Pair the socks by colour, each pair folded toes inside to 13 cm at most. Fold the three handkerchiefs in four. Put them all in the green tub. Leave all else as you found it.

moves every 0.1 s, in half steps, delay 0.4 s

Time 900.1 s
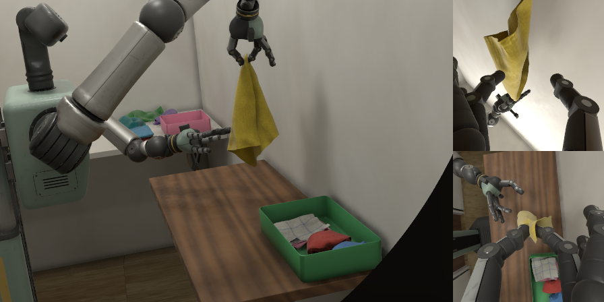C516 R504560684487587548598503522000t500494646i523578645m500508648r477578645e460522597 L483619708589479459542500591090t500555650i523413641m500447651r477412640e365598776

Lt500503499r500501501
Lt500501500i500501501m500501500r500502501
L497498503500502500500t500496501i500503501m500503501r500504501
L496496509500506500500t500498500i500502500m500501500r500502500
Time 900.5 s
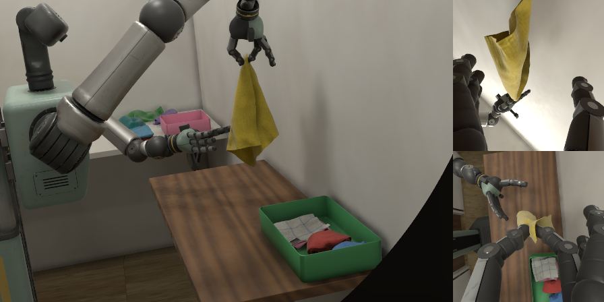C516 R504560684487587548598503522000t500494646i523578645m500508648r477578645e460522597 L483619708589479459542500591126t500573646i523425646m500427647r477425646e365598776

L496496514500508500500t500499500i500501500
L496496515502508501500t500497501i500502500m500502500r500501500
L496496515502510501500t500498500r500503500
L497496518501512502500t500499500i500501500m500500501r500501500
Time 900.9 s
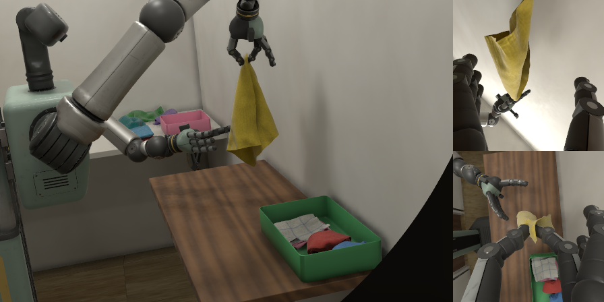C516 R504560684487587548598503522000t500494646i523578645m500508648r477578645e460522597 L483618709588479457544500590126t500573646i523428647m500428647r477428647e364597776

L497494520501512502500t500497501i500502501m500501501r500502501
L496494522502514501500t500499499i500502500m500503500r500502500
L496496522502516501500t500497499i500503500m500506499r500504500
L498496522502516501500t500496499i500504499m500507499r500505499
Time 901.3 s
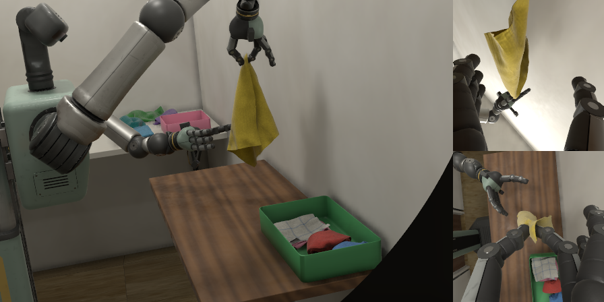C516 R504560684487587548598503522000t500494646i523578645m500508648r477578645e460522597 L482618712585480452549500587124t500571646i523430647m500430647r477430647e361594776

L499496520501516502500t500498499m500503499
L499494520501516502500t500496499i500504499m500503499r500504499
L499496520501516502500t500494500i500504500m500504500r500505500
L499496518501518502500t500491500i500506500m500506500r500505500
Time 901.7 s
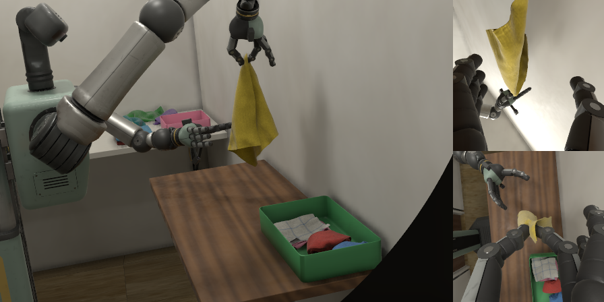C516 R504560684487587548598503522000t500494646i523578645m500508648r477578645e460522597 L482618717580482443558500581116t500568646i523433647m500434647r477434647e359592776

R495498495 L502496515502520501500t500491500i500505500m500505500r500505500
R491498494 L503494513504520501500t500492500i500506500m500506500r500507500
R489500493 L503496511503520503500t500493500i500507500
R485500494 L504496507501520502500t500494500i500506500m500506500r500505500
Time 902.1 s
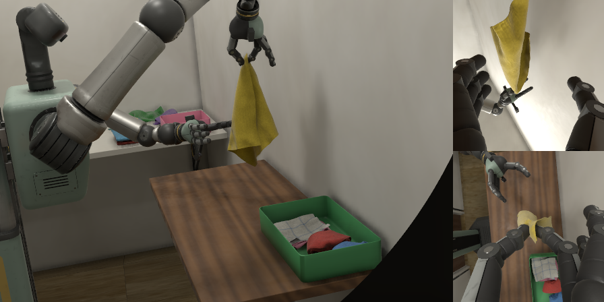C516 R504560684487587548598503522000t500494646i523578645m500508648r477578645e460522597 L482617723571484432569500572104t500562645i523439647m500440647r477440647e360592776

R481500493 L507496504502520501500t500494500i500505500r500505500
R480500491 L510498501500520500500t500494500i500505500m500506500r500505500
R478500490 L511498499500518500500t500494500i500505500m500505500r500505500
R476498490 L511498497500518500500t500493500i500505500m500505500r500505500
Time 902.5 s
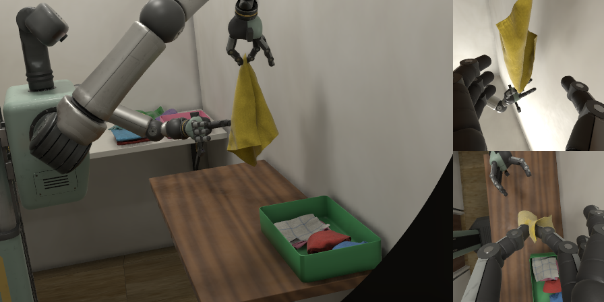C516 R503560683487587548598503522000t500494646i523578645m500508648r477578645e461522595 L482617725561486422578500562091t500554645i523446647m500446647r477446646e365592776

R474498489 L510496494500518500500i500505500m500505500r500505500
R476498490 L510498492498518499500t500494500i500505500m500505500r500505500
R474500489 L513498491498518499500t500495500i500505500m500505500r500505500
R476500490 L516500488500520500500t500494500i500505500m500505500r500505500
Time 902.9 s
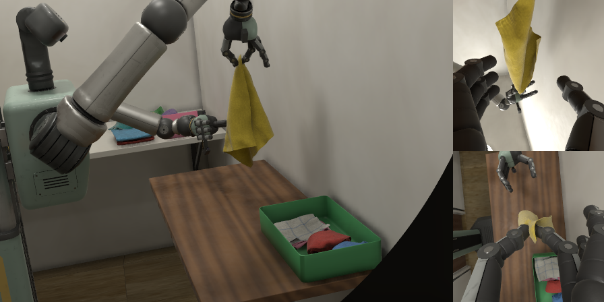C516 R499560682487587548598502522000t500494646i523578645m500508648r477578645e462522589 L485617726550486414587500550078t500548645i523451647m500452647r477452646e373595776

R476500490499500502500 L516498486500518500500t500496500i500505500m500505500r500505500
R478498490 L517498484500518500500t500496499i500505500m500505500r500505500
R480498491 L517498484500518500500t500496499i500505500m500505500r500505500
R481498493 L515498481498518499500t500495500i500505500m500505500r500505500
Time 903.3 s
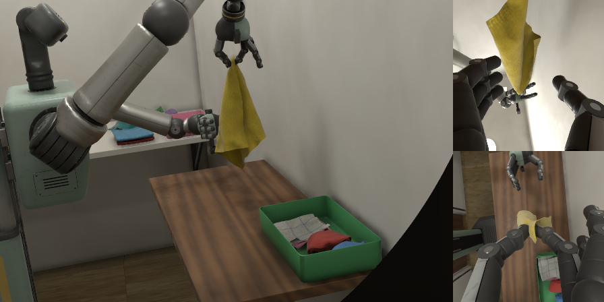C516 R494560681487587548598502522000t500494646i523578645m500508648r477578645e464523584 L487617725537485408593501538067t500542645i523457647m500458647r477458646e383599773

R486500492 L516498479498516499500t500496500i500505500m500505500r500505500
R487498493 L518500478500516500500t500495500i500505500m500505500r500505500
R489498495 L519498476501516498500t500496500i500505500m500505500r500505500
R493498496 L517498473501514498500t500498500i500501500m500501500r500501500
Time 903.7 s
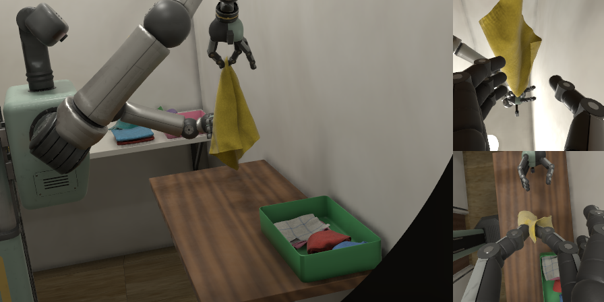C516 R489560679487587548598503522000t500494646i523578645m500508648r477578645e464523582 L491617721522484404597501522055t500537645i523464647m500464647r477464646e393603769

L517498473500514500500t500494499i500503499m500503499r500503499
L517496475500514500500t500497500i500503500m500503500r500503500
R497500497 L515498473500512500500t500496500i500505500m500505500r500504500
L515498475498512499500t500497500m500504500r500504500
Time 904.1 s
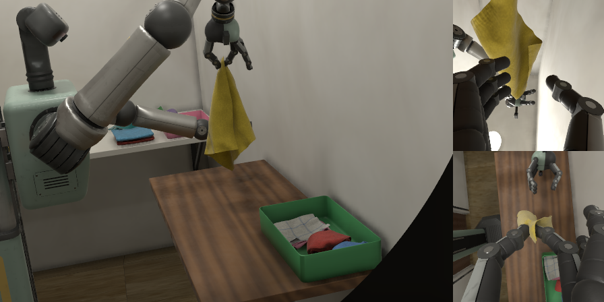C516 R488560679487587548598503522000t500494646i523578645m500508648r477578645e465524580 L495617717512484402599500512046t500533645i523468647m500469647r477469646e402606764

L513498474498512499500t500499500i500500501m500501500r500500501
L513500474500510500500t500496500i500501500m500501500r500501500
L512498476500508500500t500499500i500502500m500501500r500501500
L509498480500508500500i500501500m500501500r500501500e536510466
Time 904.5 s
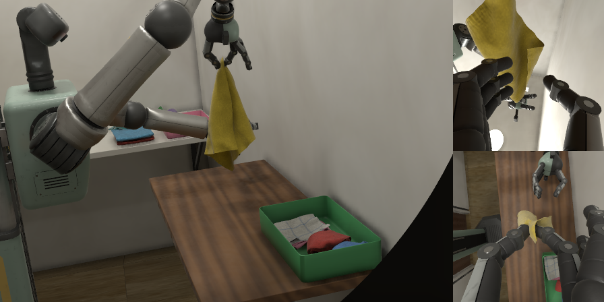C516 R488560679487587548598503522000t500494646i523578645m500508648r477578645e465524580 L498617712502483401600500502038t500529645i523472646m500473646r477472646e411608758

L509498482500506500500t500498500i500502500m500502500r500502500
L506500483500504500500t500499500i500502500m500501500
Li500501500r500501500
Lt500497500i500502500m500502500r500502500
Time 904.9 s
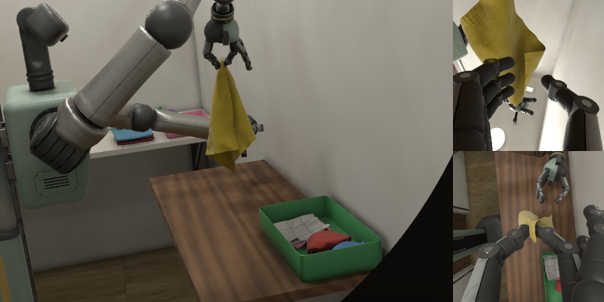C516 R487560679487587548598503522000t500494646i523578645m500508648r477578645e465524580 L501617707494482402600500494035t500526645i523474647m500474646r477473646e418609752

R497498497 Lt500499500m500501500
Lt500499500r500501500
Lt500501500
Lt500499500i500501500
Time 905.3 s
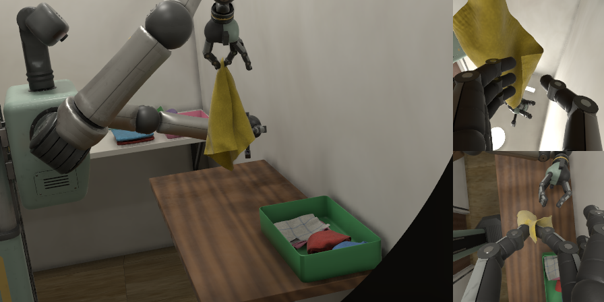C516 R487560679487587548598503522000t500494646i523578645m500508648r477578645e465524580 L503617705492482402600500492031t500524644i523476647m500476646r477475646e420610750

Lt500500501m500501500r500501500
hold
L497496495
L496496491498500499500
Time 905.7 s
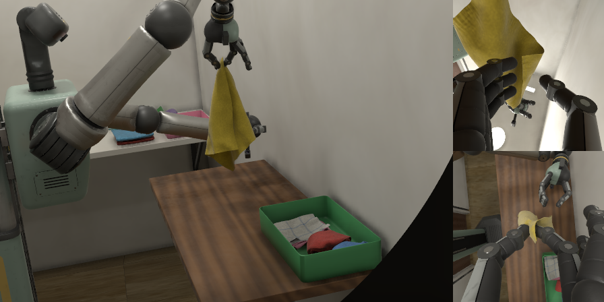C516 R487560679487587548598503522000t500494646i523578645m500508648r477578645e465524580 L503617706492482402600500492030t500524645i523477647m500476646r477476646e420610750

L493498486494498500500
L493498480490496499500
L492496475488494499500
L489496470485494500500
L490494468483494502500
L493494465481494501500
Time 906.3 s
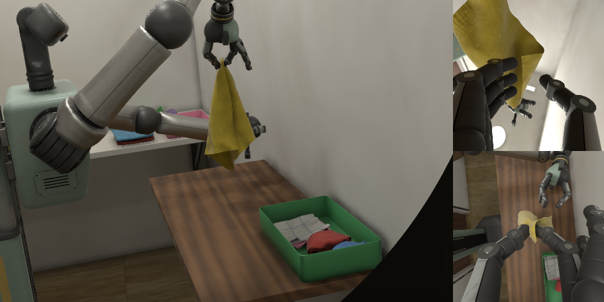C516 R487560679487587548598503522000t500494646i523578645m500508648r477578645e465524580 L502617704493479402600500493030t500524645i523477647m500477646r477477646e418612751

L495492466484492500500
L497488464490494499500
L498486467494496500500
L500486469496498501500
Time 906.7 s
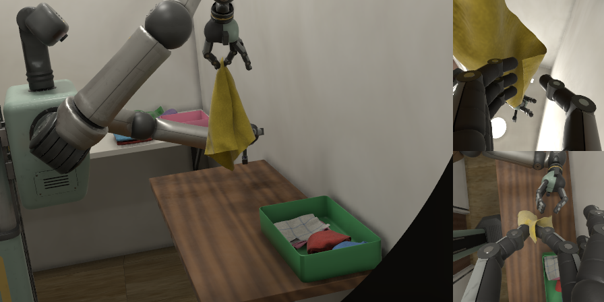C516 R487560679487587548598503522000t500494646i523578645m500508648r477578645e465524580 L501616698498468405600500498030t500524645i523477647m500477646r477477646e414618751

L500488475496498501500
L501490482
L501494490
L502496494
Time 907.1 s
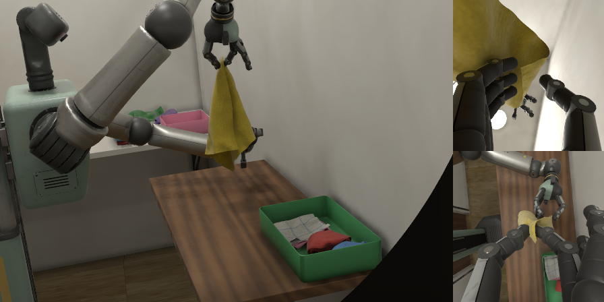C516 R487560679487587548598503522000t500494646i523578645m500508648r477578645e465524580 L500614691501461408600500501030t500524645i523477647m500477646r477477646e413620751

L501496496
hold
L499498498
hold
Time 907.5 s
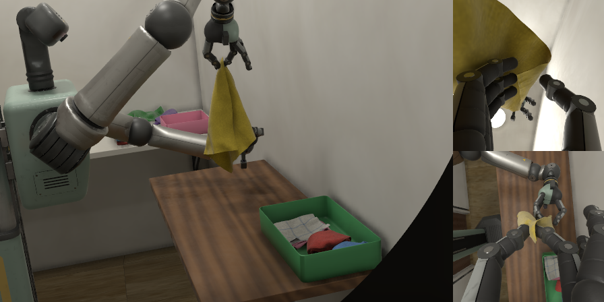C516 R487560679487587548598503522000t500494646i523578645m500508648r477578645e465524580 L501612688502459409600501502030t500524645i523477647m500477646r477477646e413620751

hold
hold
hold
hold
Lt500496499i500502500m500502500r500502500
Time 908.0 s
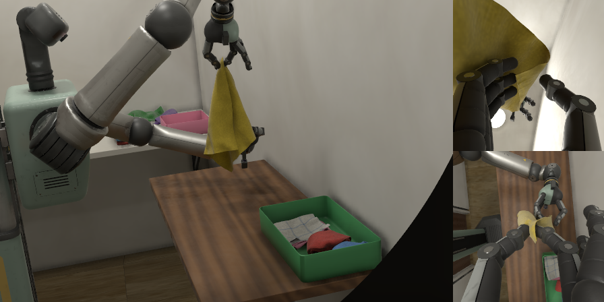C516 R487560679487587548598503522000t500494646i523578645m500508648r477578645e465524580 L501612688502459409600501502030t500524645i523477647m500477646r477477646e413620751

Lt500494499i500505500m500504500r500504500
Lt500494500i500505500m500504500r500504500
Lt500495500i500505500m500504500r500504500
Lt500495500i500505500m500504500r500504500
Lt500495500i500505500m500504500r500504500
Lt500495500i500505500m500504500r500505500
Lt500495500i500505500m500504500r500505500
